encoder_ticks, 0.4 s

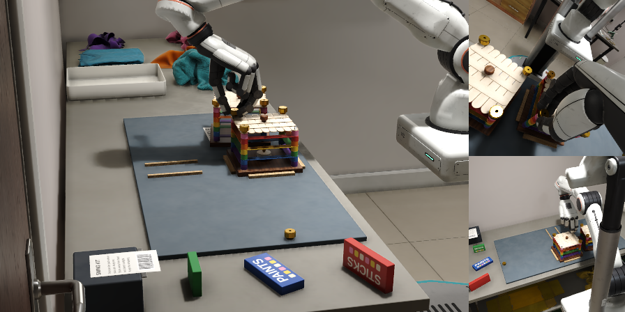R joints 7 49 57 -57 144 125, 621 -90 139, 0 -2 -100, -99 15 -1, 12, tips 21 50 176, 33 82 178, 9 84 178, -14 60 80, -31 60 72. Torso joints 482. Base. Camera 981 1705 711, -18 -92 -36, -98 20 0
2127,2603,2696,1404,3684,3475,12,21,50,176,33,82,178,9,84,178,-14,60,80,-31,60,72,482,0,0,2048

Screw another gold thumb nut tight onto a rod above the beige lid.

2212,2572,2748,1723,3536,3914,0,23,67,171,32,76,175,9,75,174,-14,60,80,-31,60,72,482,0,0,2048
